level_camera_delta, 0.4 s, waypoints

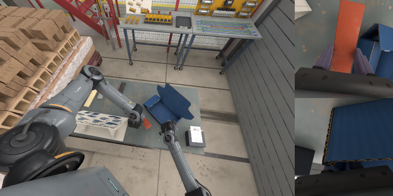R 222 864 205, 45 85 27, -65 10 75, 22. L -55 809 254, 11 90 42, 71 -37 60, 49. Base. Head 41 62. Camera 893, 0 88 47, 100 0 0

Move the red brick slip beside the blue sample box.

R501504500502500501499 L488547496474498532490 B500500500
